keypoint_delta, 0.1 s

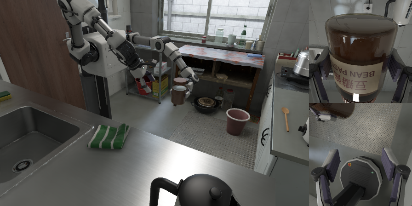R -18 409 889, 49 84 23, -24 38 -89, 67. L 137 494 957, -49 0 -87, 87 0 -49, 80. Camera 582, 0 50 87, 100 -1 0

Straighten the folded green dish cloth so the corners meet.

R480505488493518474457510503 L500499500491499505508499495
